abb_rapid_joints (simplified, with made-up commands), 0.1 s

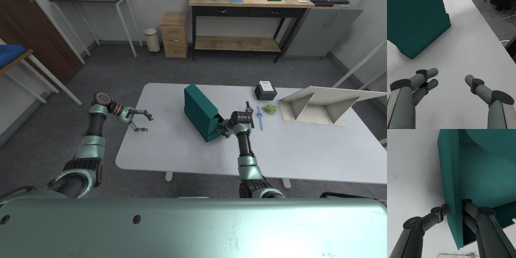R joints 12 -3 88 6 -84 -29, 550 -181 39, 28 16 -95, 83 46 32, 3, tips 0 -12 144, 12 8 146, -12 9 146. L joints 27 24 70 65 -102 -21, 540 260 141, -1 -69 -73, -94 26 -23, 49, tips 0 34 146, 12 -33 147, -12 -32 147. Torso joints 743. Base. Head 0 57. Camera 123 1 741, 54 0 -84, 0 -100 0
T_ROB_R: MoveAbsJ [12.2,-3.1,87.9,6.0,-83.6,-28.8], v10, fine, tool0;
T_ROB_R: g_MoveTo 3.2;
T_ROB_R: Set_thumb [0.0,-11.5,144.1];
T_ROB_R: Set_index [11.5,8.4,146.1];
T_ROB_R: Set_middle [-11.5,9.1,146.3];
T_ROB_L: MoveAbsJ [26.7,23.6,70.4,65.1,-102.2,-20.5], v10, fine, tool0;
T_ROB_L: g_MoveTo 49.4;
T_ROB_L: Set_thumb [0.0,34.0,145.8];
T_ROB_L: Set_index [11.5,-32.5,146.6];
T_ROB_L: Set_middle [-11.5,-32.5,147.0];
Set_torso [742.9];
Set_base [0.0,0.0,0.0];
Set_head [-0.1,57.3];

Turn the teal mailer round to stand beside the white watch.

T_ROB_R: MoveAbsJ [12.1,-3.8,87.8,2.8,-82.4,-20.5], v150, fine, tool0;
T_ROB_R: g_MoveTo 0.0;
T_ROB_R: Set_thumb [0.0,18.8,124.8];
T_ROB_R: Set_index [11.5,-16.4,132.3];
T_ROB_R: Set_middle [-11.5,-15.6,132.4];
T_ROB_L: MoveAbsJ [26.8,23.6,70.3,65.0,-102.2,-20.5], v10, fine, tool0;
T_ROB_L: g_MoveTo 50.1;
T_ROB_L: Set_thumb [0.0,34.3,146.1];
T_ROB_L: Set_index [11.5,-32.6,146.6];
T_ROB_L: Set_middle [-11.5,-32.8,147.0];
Set_base [-0.1,0.0,0.0];
